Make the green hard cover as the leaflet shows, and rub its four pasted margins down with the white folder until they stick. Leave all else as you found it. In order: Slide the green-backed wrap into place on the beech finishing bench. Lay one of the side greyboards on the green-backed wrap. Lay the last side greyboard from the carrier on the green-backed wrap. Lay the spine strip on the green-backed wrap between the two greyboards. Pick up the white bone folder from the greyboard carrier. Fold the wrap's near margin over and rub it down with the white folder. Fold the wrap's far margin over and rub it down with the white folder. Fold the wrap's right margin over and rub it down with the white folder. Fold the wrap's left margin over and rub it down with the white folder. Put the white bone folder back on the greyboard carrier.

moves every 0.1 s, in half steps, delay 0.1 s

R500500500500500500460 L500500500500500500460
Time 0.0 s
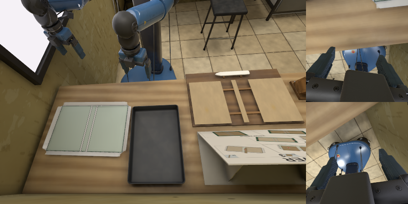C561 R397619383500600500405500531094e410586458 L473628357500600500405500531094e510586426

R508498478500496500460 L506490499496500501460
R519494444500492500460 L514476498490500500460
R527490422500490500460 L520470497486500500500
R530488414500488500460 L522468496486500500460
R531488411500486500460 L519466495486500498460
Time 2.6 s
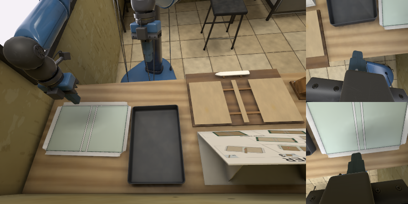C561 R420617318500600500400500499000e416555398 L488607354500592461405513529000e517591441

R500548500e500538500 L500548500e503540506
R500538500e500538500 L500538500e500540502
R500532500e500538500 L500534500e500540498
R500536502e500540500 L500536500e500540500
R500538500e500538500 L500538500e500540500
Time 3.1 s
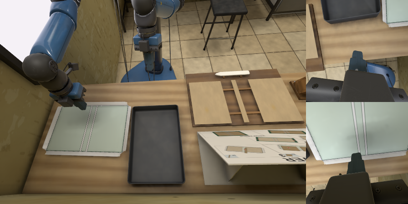C561 R420629318500600500400500499000e416566398 L488620354500592461405513529000e518602442

R500540500e500538500 L500538500e500540500
R500538500e500538500 L500538500e500540500
R500536502e500538500 L500536500e500540500
R500536500e500538500 L500536500e500538500
R500538500e500538500 L500536502e500538500
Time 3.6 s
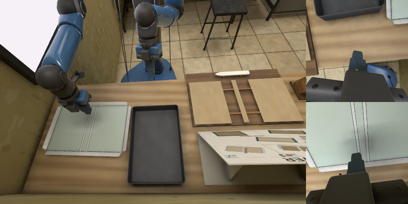C561 R420641318500600500400500499000e416579398 L488631354500592461405513529000e518615442

R500536500e500538500 L500536500e500540500
R500532500e500540500 L500532500e500540498
R500522500e500536500 L500522500e497538494
R500510502e500520500 L500510500e497520496
Re500504500 Le500504500
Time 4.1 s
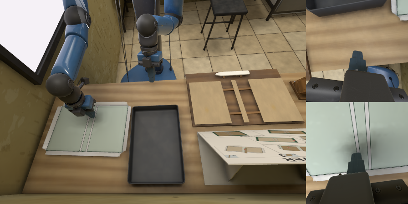C561 R420649318500600500400500499000e416588398 L488640354500592461405513529000e517624441

hold
hold
R500500500
R500502500
R500510500
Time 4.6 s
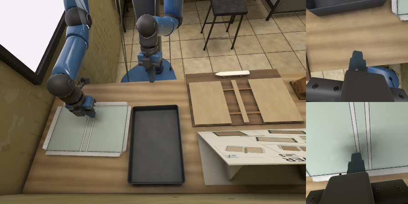C561 R420649318500600500400500499000e416588398 L488640354500592461405513529000e517623441

R500520500500502502500
R500522500
R502518500500500500500
R500512500
R500508500
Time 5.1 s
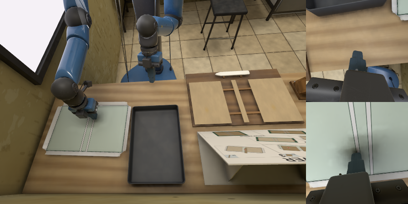C561 R420654318500600500400500500000e416587398 L488640354500592461405513529000e517623441

R500506500
R500506502
R504506510
R508506521
R511506527
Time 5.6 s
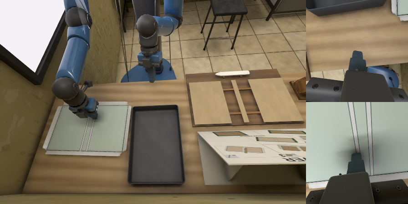C561 R420654319500600500400500500000e416588398 L488640354500592461405513529000e517623441

R511506529
R511506529
R511506529
R511506529
R511506529
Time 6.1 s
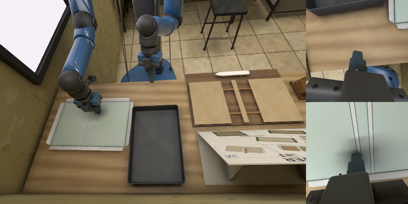C561 R424654326500600499400500500000e418597406 L488640354500592461405513529000e517623441

R509506527
R509506529
R511506529
R511506529
R511506527
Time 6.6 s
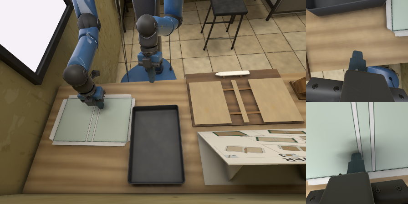C561 R426654332500600499400500500000e418602411 L488640354500592461405513529000e517623441

R511506527
R507506519
hold
hold
L500500500
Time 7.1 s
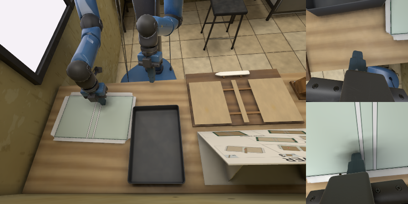C561 R427654336500600500400500500000e419605415 L488640354500592461405513529000e517623441

hold
R503506508
R508506513
R511506516
R511506516
R508506511
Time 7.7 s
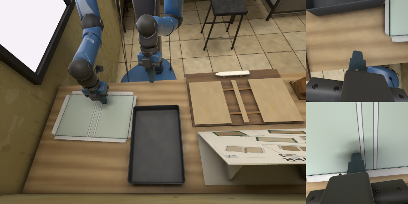C561 R429654339500600499400500500000e419607418 L488640354500592461405513529000e517623441

hold
hold
R502506514
R502506522
R499506518
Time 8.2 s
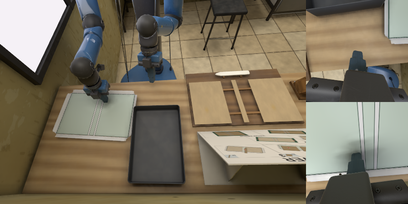C561 R430654340500600500400500499000e419607419 L488640354500592461405513529000e517623441

hold
R499506504
hold
R501502504
R505488503
R513470502
R538458499
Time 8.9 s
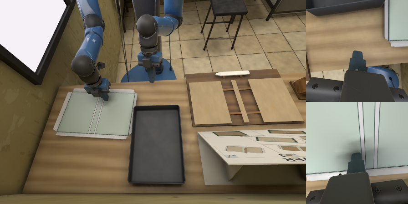C561 R430654342500600500400500500000e419609420 L488640354500592461405513529000e517623441

R565460499
R573468500
R567478501
R539488501
R513496502
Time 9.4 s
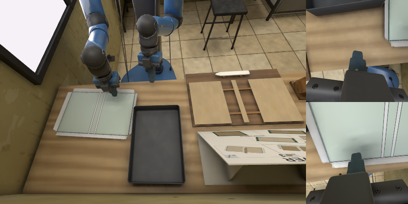C561 R447644342499600500400499499000e427605417 L488640354500592461405513529000e517623441

hold
hold
B500500501
B499501507
B498502519
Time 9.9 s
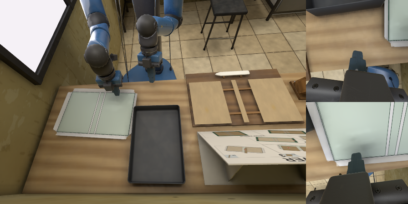C561 R448644342500600500400500499000e428605417 L489640354500592461405513529000e518623442

B497503533
B496505546
B495506556
B495507564
B494507570
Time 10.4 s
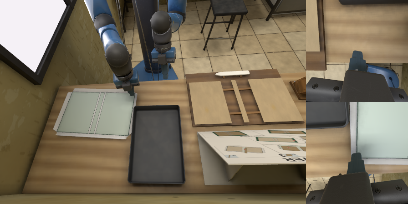C561 R468644342500600500401500485000e438605413 L507640359506592461402513515000e524623449

B494507573
B493507572
B494507568
B494507563
B495506555
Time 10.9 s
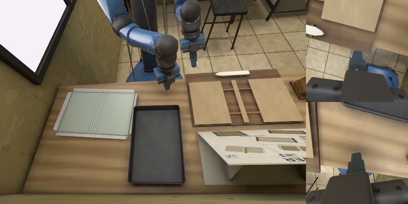C561 R512644349500600500410500457000e464605409 L544640378517592465402512486000e534623470

B496504544
B498503531
B499502517
hold
hold
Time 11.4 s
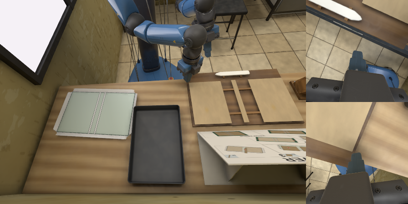C561 R529644357500600500416499446000e472605409 L557640389521592467404512474000e535623477

hold
hold
hold
R500496485493514497500 L511498463501506503500
R500492470483528495500 L522498425500512506500
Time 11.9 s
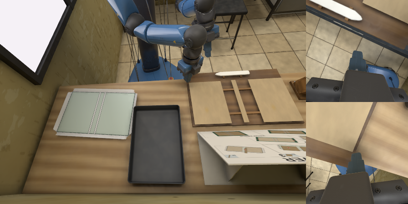C561 R529644356500600500416500446000e472605409 L557640388521592467404513474000e535623477

R500490463481532494500 L528498406501514507500
R499490465481532494500 L528498406501514507500
R499490465481532494500 L530498406500514506500
R499490467481532494500 L529498408500514506500
R499488467479532493500 L527496407501514509500
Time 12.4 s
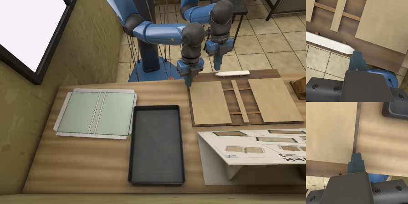C561 R529641347503598482404498473000e471606410 L565640364511593466401507486000e541622453

R498490469481530494500 L527496407499514508500
R498492473484524496500 L526496416500512506500
R499492480488518497500 L520498430500510504500
R499494491 L512498460499506502500
R499498497498502499500
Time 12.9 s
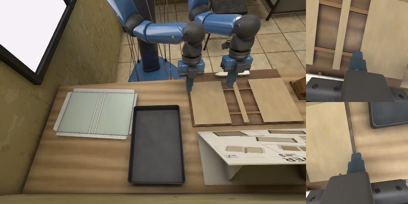C561 R528639339500594466400500499000e471606410 L572639340500594467400500499000e549612430

hold
hold
hold
hold
R502518501 L500518500
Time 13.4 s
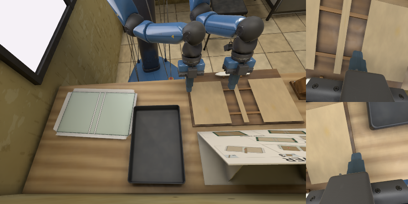C561 R528639339501594466400500499000e471606410 L572639339500594466400500499000e549612430

R501534503 L498536499
R499536502 L498538499
R500530500 L500530500
R500526500 L500524500
R499522502 L500520500
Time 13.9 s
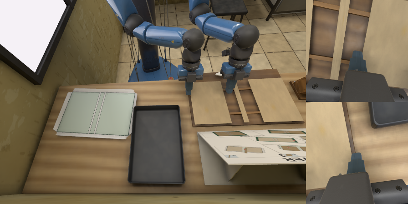C561 R528647339500594466400500499000e470608411 L572647339500594466400500499000e549614433

R504514502 L497514501
R506508500 L493508501
R509502499 L489502500
R511500500 L489500500
hold
